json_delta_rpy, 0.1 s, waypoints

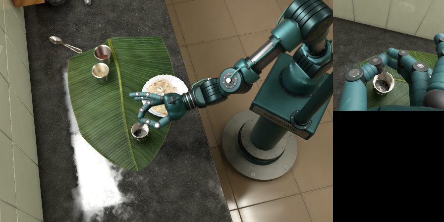R 428 620 1096, 66 71 -27, 76 -62 22, 0, tips 0 -9 143, 35 77 146, 12 5 146, -12 5 146, -35 78 145. Camera 123 1014 2195, 21 -37 -90, -85 -52 2

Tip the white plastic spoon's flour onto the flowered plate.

{"arm": {"position": {"x": -2.9, "y": 10.6, "z": -18.8}, "rotation": {"roll": 1.1, "pitch": -0.9, "yaw": -1.6}, "thumb": {"thumb_x": 0.0, "thumb_y": 19.1, "thumb_z": -10.1}, "index": {"index_x": 0.0, "index_y": 0.9, "index_z": -0.5}, "middle": {"middle_x": 0.0, "middle_y": -18.7, "middle_z": -10.8}, "ring": {"ring_x": 0.0, "ring_y": -17.1, "ring_z": -9.1}}}
